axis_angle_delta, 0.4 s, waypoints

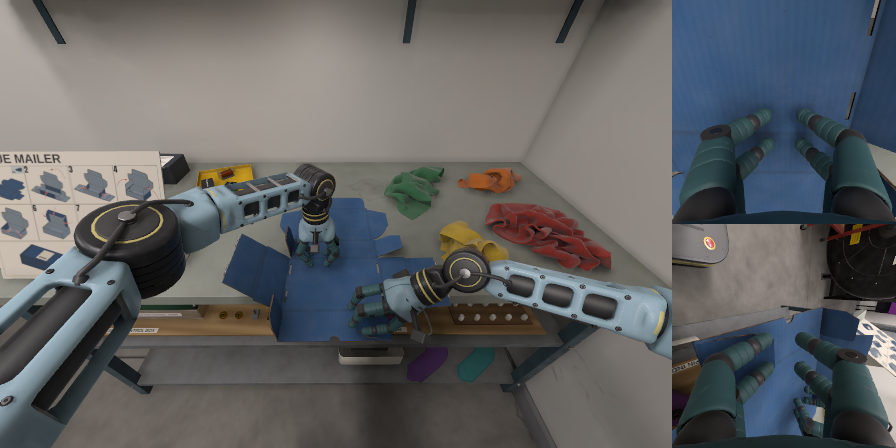R 399 -49 858, -2 74 -67, -1 67 74, 23, tips 19 -20 131, 19 20 131, -19 19 131, -19 -19 131. L 579 45 838, 0 0 -100, -1 100 0, 24, tips 19 20 131, 19 -20 131, -19 -19 131, -19 20 131. Base. Camera 136 -1 1329, 76 0 -65, 0 -100 0

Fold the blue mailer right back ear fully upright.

right position: 0.8 -6.2 4.1; rotation: -0.34 0.37 -0.87 0.1; gripper: 2.4; thumb: 0.0 0.0 0.0; index: 0.0 0.1 0.0; middle: 0.0 0.0 0.0; ring: 0.0 0.0 0.0
left position: 0.0 0.0 -0.6; rotation: 0.08 0.90 -0.44 0.1; gripper: 2.9; thumb: -0.1 0.2 0.1; index: 0.0 -0.4 0.1; middle: 0.0 -0.3 0.1; ring: 0.0 0.0 0.1
base: 0.0 0.0 0.0
